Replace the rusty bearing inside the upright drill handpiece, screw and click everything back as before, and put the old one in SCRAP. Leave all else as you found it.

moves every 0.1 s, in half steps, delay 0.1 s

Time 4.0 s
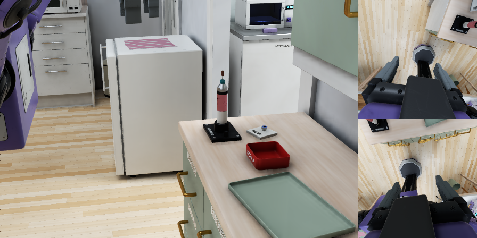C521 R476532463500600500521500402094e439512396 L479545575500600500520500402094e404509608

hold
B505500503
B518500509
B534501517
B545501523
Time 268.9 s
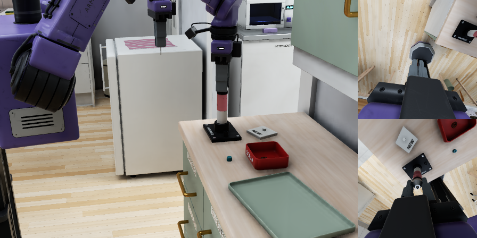C521 R527587523500600500477500403026e470498472 L486567570500600500529500404006e417509617

R498500501500502500511
hold
hold
hold
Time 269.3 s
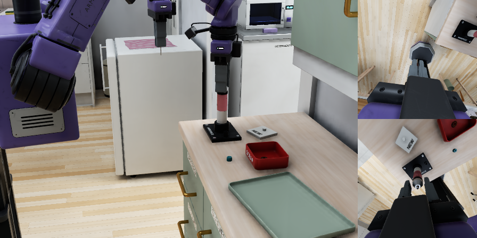C521 R527587523500600500476500403037e469498472 L486567570500600500529500404006e417509617

R500492500
R502478499e498496491
R502460499500498500500e495492486
R500442497500496500500e491488484
R498436491500486500487e490486477
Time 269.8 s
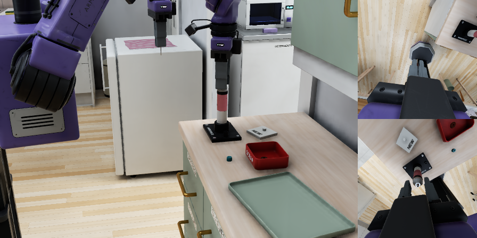C521 R527584523500600500476500403037e469498471 L486567570500600500529500404006e417509617

R498440481500468500500e495488466
R500460467500446500500e504490452
R502488453500426500500e516494438
R502522436500412500500e526500425
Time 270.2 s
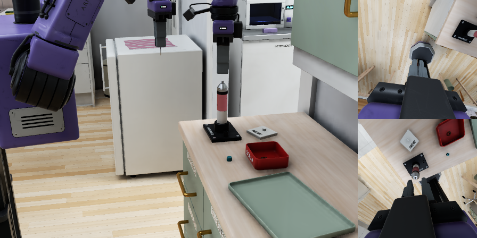C521 R527574520500600500492500400024e468495465 L485567570500600500529500404006e417509617

R502552423500406500500e533508415
R501574414498402501500e537516409
R501584412499402498500e539526408
R500586410499402498500e537532407
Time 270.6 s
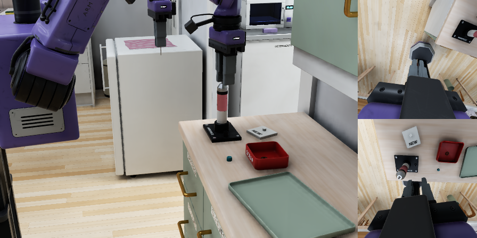C521 R528580508500600500545500411024e473496451 L486567570500600500529500404006e417509617

R500586410500404500500e536540405
R499584416500404500500e537548409
R499584426500404500500e536554418
R500580440499410498500e534554432
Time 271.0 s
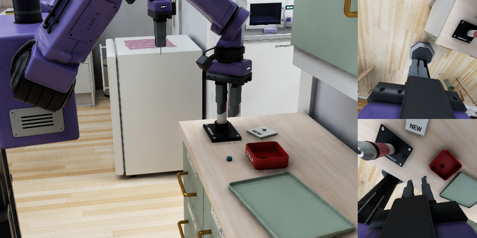C521 R528595493500600501587500450024e480503435 L486567570500600500529500404006e417509617

R499572453499424498500
R500556467499446498500
R500542483500468500500
R500528493
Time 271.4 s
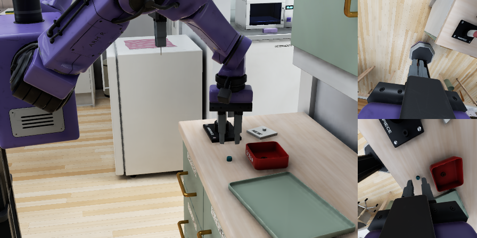C521 R528608483500600500600500496024e485511424 L486567570500600500529500404006e417509617

hold
hold
hold
hold
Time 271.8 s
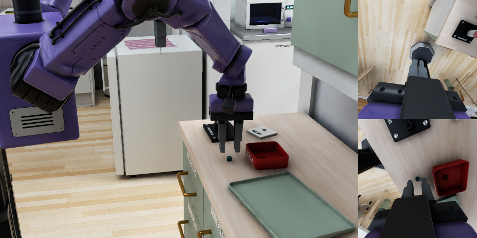C521 R528612482500600500600500502024e486513424 L486567570500600500529500404006e417508617

R500504500
R501510502
R501518502
R500522500
R500526500
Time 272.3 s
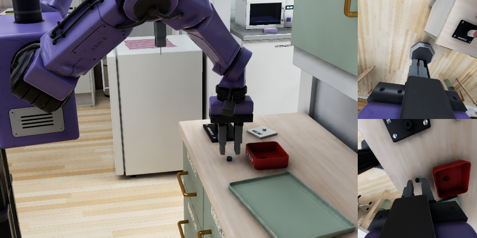C521 R528614483500600500600500502024e487514424 L486567570500600500529500404006e417508617

R500526500
R500520500
R500514500
R500508500
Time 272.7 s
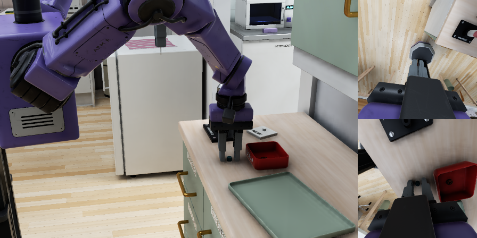C521 R528618483500600500600500502024e489515426 L486567570500600500529500404006e417508617

hold
hold
R500502500500500500476
hold
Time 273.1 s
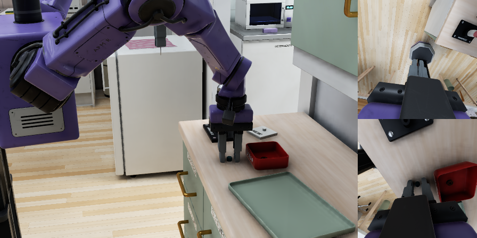C521 R528619483500600500600500502024e489515426 L485567570500600500529500404006e417508617

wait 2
R500500500
R500490500
R500478500
R501456502e484488489
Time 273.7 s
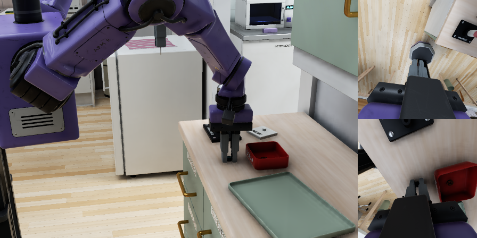C521 R528618483500600500600500502012e489515426 L486567570500600500529500404006e417509617

R499438506e480482490
R499420518e476476498
R498410531e477470510
R499406551498500501500e482470529
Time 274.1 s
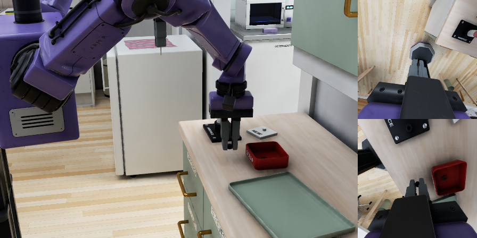C521 R528609484500600501600500502012e486512424 L486567570500600500529500404006e417508617

R499406568e488468544
R499414588e496472561
R499418601e500476573
R498424610
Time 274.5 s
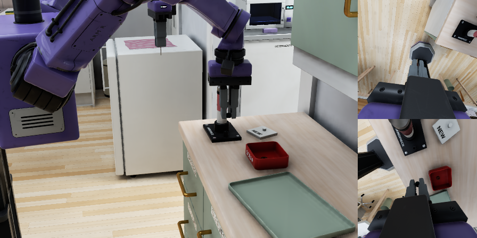C521 R528593494500600500600500502012e483506431 L486567570500600500529500404006e417509617

R498428610
R498444600
R499462586
R499480566
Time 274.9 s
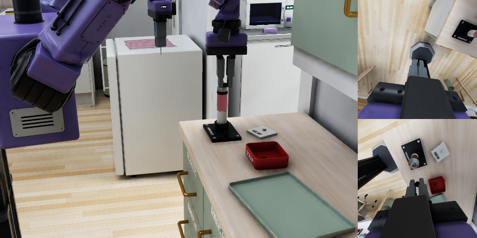C521 R527580513500600499600500502012e483503445 L486567570500600500529500404006e417509617

R499494548
R499508528
R500516513
R501516502
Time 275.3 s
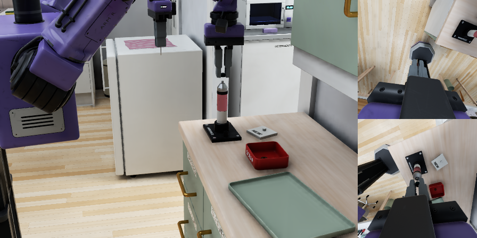C521 R527578523500600500600500502012e483504454 L486567570500600500529500404006e417509617

hold
hold
R500500500
hold
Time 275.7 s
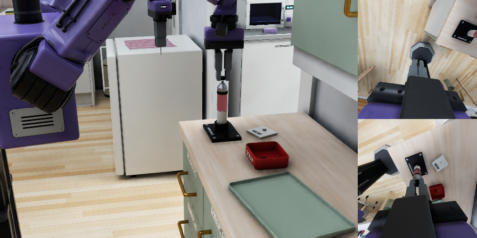C521 R527580523500600500600500502012e484504454 L486567570500600500529500404006e417509617

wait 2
R500502500
R500504500
R500506500
R500506500
R500508500
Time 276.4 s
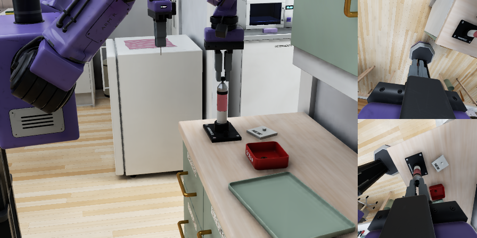C521 R527581523500600500600500502012e484505454 L486567570500600500529500404006e417509617

hold
hold
hold
hold
R500502500
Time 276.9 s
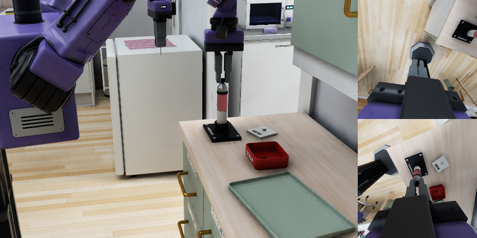C521 R527582523500600500600500502012e484505454 L486567570500600500529500404006e417509617

R500506500
R500510500
R500512500
R500516500
R500520500
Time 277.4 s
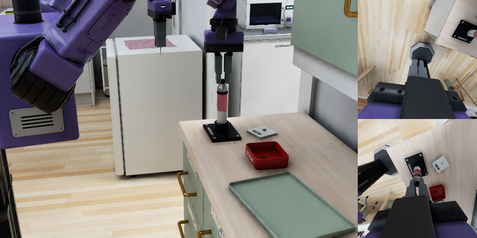C521 R527582523500600500600500502012e484505454 L485567570500600500529500404006e417509617

R500522500
R500524500
hold
hold
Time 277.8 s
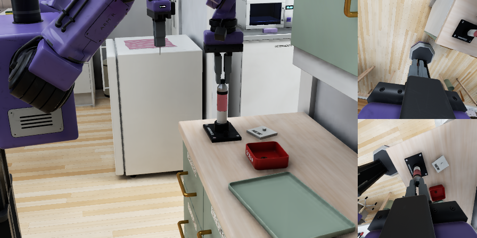C521 R527582523501600500600499502012e484505454 L485567569500600500529500404006e417509617

hold
R502526499
R502528499
hold
hold
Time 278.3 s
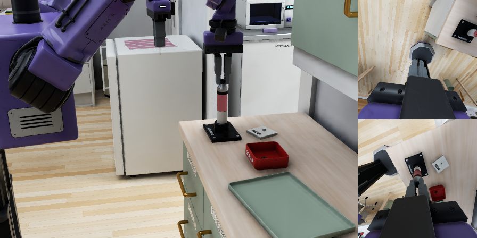C521 R527583523501600501600499502011e485505454 L485567569500600500529500404006e417509617

hold
R502516499e506506498
R502506499498500501510e505504496
R502502499498500501506
hold
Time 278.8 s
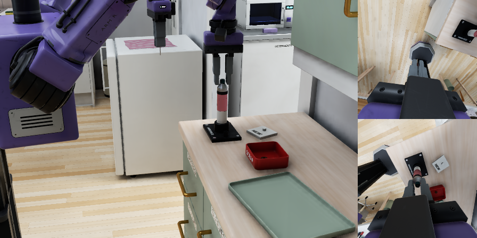C521 R527584523500600500600500502021e485505454 L485567570500600500529500404006e417509617

hold
R500496500
R500492500
R500484500
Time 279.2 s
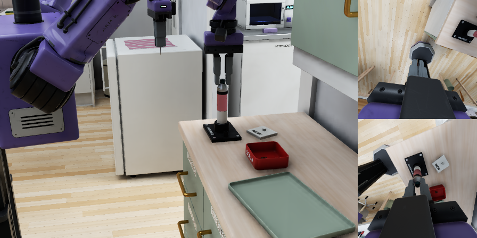C521 R527583523500600500600500502017e485506454 L485567570500600500529500404006e417509617

R500478500
R500478500
R500484500
R500492500
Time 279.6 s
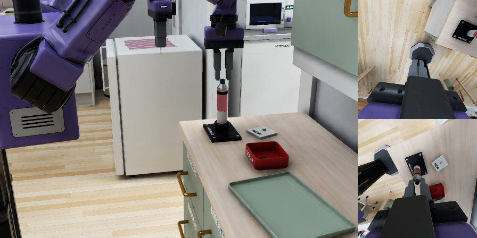C521 R527580523500600500600500502017e484505454 L486567570500600500529500404006e417509617

hold
hold
R500500500500500500483
hold
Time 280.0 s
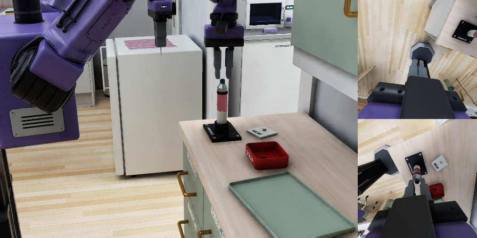C521 R527579523500600500600500502017e484504454 L486567570500600500529500404006e417509617

hold
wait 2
R499504498
R499508498
R499512498
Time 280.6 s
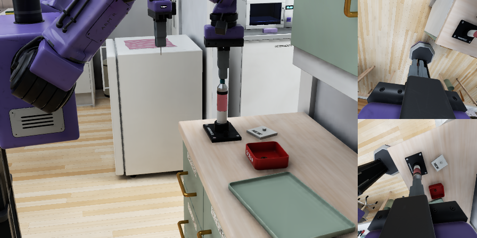C521 R527579523500600500600500502000e484504454 L486567570500600500529500404006e417509617

R500516500
R500518500
R500524500
R500528500
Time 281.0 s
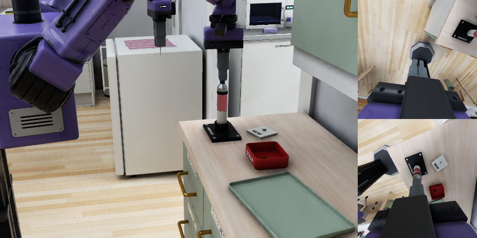C521 R527580523501600500600499502000e484505454 L485567569500600500529500404006e417509617

R500530500
R500532500
R500532500
hold
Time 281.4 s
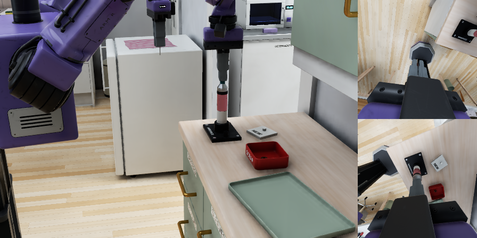C521 R527580523502600501600498502000e484505454 L485567569500600500529500404006e417509617

hold
hold
R500514500
R500498500
R496488495
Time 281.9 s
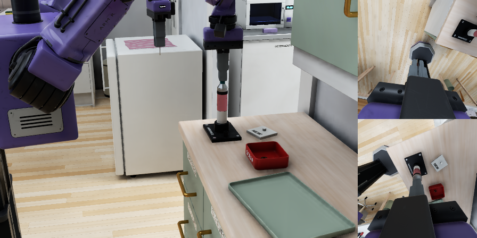C521 R527580523501600500600499502000e484505454 L485567569500600500529500404006e417509617

R493478488500500503540 L504498499
R483470470500500500540 L508498487
R472466453500500500540 L516500475
R464468432500500500513 L533502457
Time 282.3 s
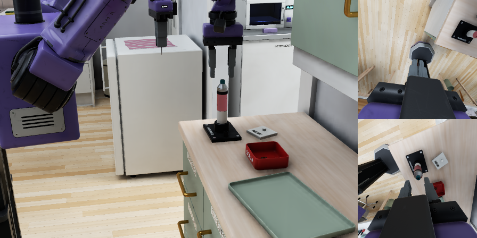C521 R526577520500600500600500502046e483503452 L486567569500600500529500404006e417508617

R456468415e461478412 L549504443
R448476399 L566504425
R441482389 L575504411e586492428
R436488383e457518367 L582504403e589498418
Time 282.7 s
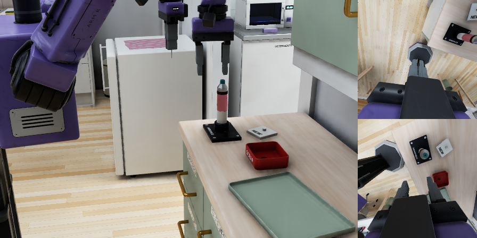C521 R518572505500600500600500502050e476499438 L495568559499600500529501404006e426505609

R434490382e470548354 L584506402e589506413
R438494384e481576352 L585506401e585512406
R442498391e484594362 L585506401e579520403
R451502405e488598384 L583508405e574528402
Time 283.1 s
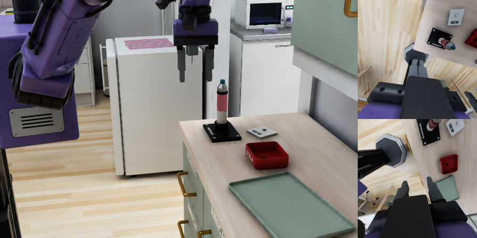C521 R507570485500600501600500502050e470505413 L510568542499600500529501404006e442506594

R457502420e489594408 L577512412e565534406
R468502441e492576436 L563514425e553536417
R479504458e493556458 L553516440e541536431
R488504477 L537514457e530528450
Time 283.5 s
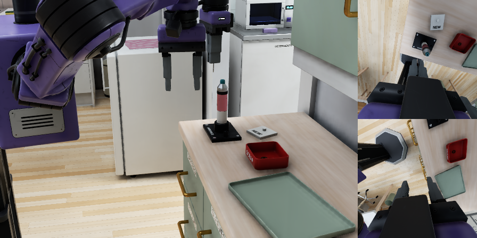C521 R500571472500600501600500502050e468521395 L523570527499600500529501404006e454511578

L525512474e520522467
L513508488
hold
hold
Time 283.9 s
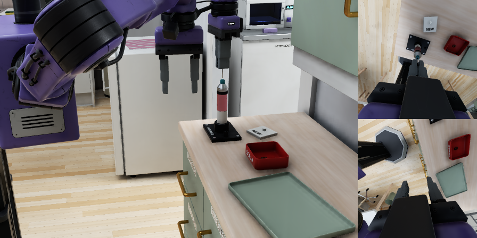C521 R499571470500600500600500502050e467525393 L527572523500600500529500404006e458515571

L500500500
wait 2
L500502500
L500504500
L500506500
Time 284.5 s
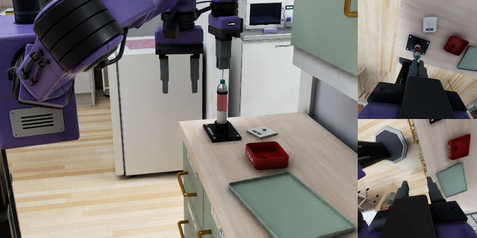C521 R499571470500600500600500502050e467525393 L527573522500600500529500404006e458515571

L500508500
L500510500
L500512500
L500510500
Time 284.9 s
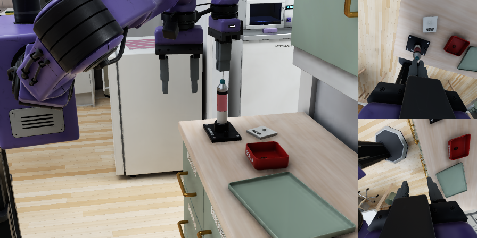C521 R499571470500600500600500502050e467525393 L527574522500600500529500404006e458516571

hold
L500502500
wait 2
L500502500
L500504500
L500510500
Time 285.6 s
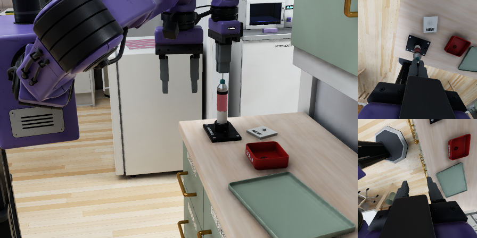C521 R499571470500600500600500502050e467525393 L527575523500600500529500404006e459516571

L500514500
L500518500
L500520500
L500520500
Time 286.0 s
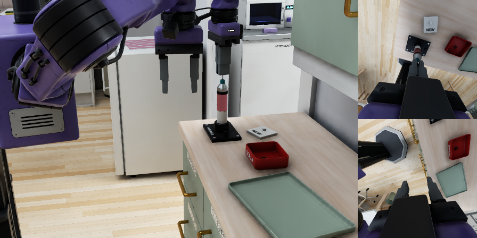C521 R499571470500600500600500502050e467525393 L527576523500600500529500404006e459516571

L500522500
L500520500
L502520499
hold
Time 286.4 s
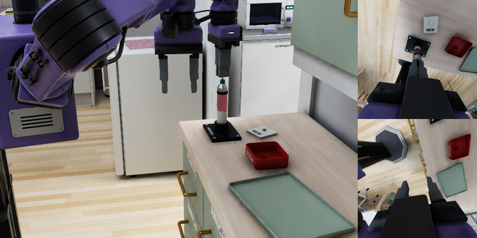C521 R499571470500600500600500502050e467525393 L527578523501600500529500404006e459516571

hold
hold
L502512499
L502504499501500502514
L502502499
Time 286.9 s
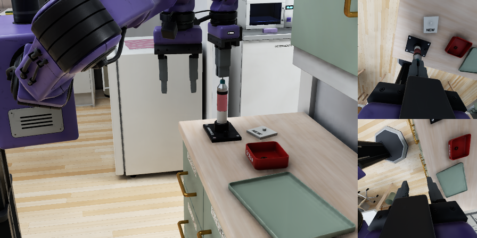C521 R499571470500600500600500502050e467525393 L527578523501600500529500404011e459517571

hold
hold
L497494502
L498486501
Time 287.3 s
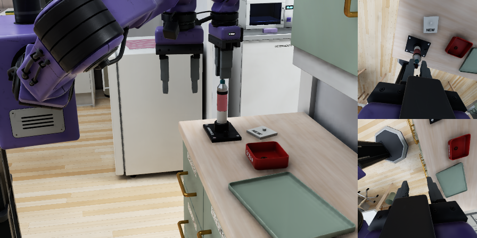C521 R499571470500600500600500502050e467525393 L527578522500600501529501404020e459517571

L500472503
L498458504
L492446509500500500531e489484508
L480440520
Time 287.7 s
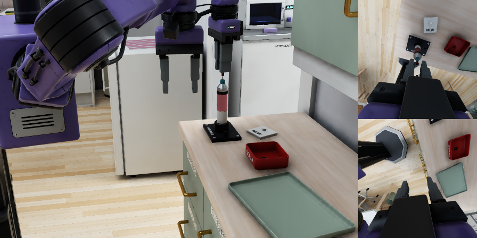C521 R500571470500600500600500502050e467525393 L527573523500600501529501404020e458515570

L468438534
L456446551
L445460564
L439476571e447468580
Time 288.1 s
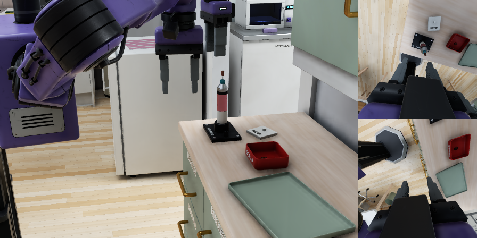C521 R499571470500600500600500502050e467525393 L521563529500600501529500404051e453510576

L435490574
L439498569
L449502559
L463504543
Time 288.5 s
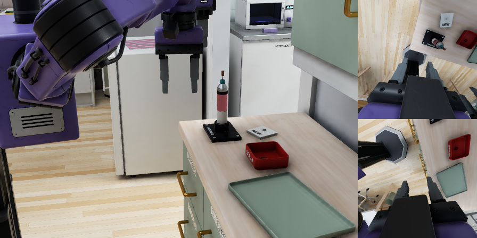C521 R499571470500600500600500502050e467525393 L511561541501600500529500404051e444505589

L474506529
L486504515
hold
hold
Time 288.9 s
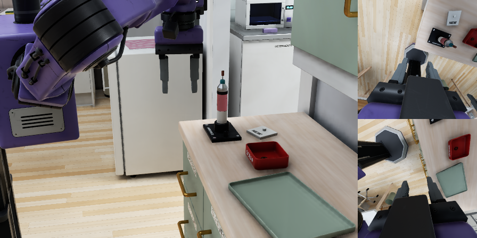C521 R499571470500600500600500502050e467525393 L506562546500600500529500404051e439503595

hold
hold
hold
hold
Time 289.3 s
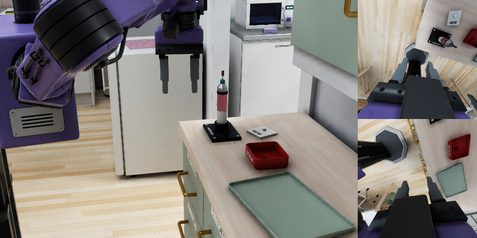C521 R499571470500600500600500502050e467525393 L506562546500600501529501404051e438503595

hold
hold
hold
hold
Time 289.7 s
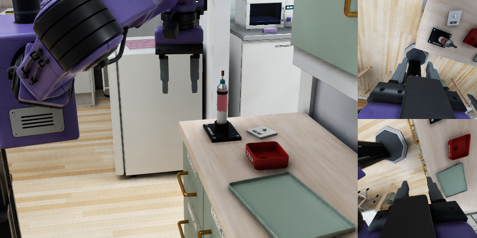C521 R499571470500600500600500502050e467525393 L506562546500600501529501404051e438503595

done
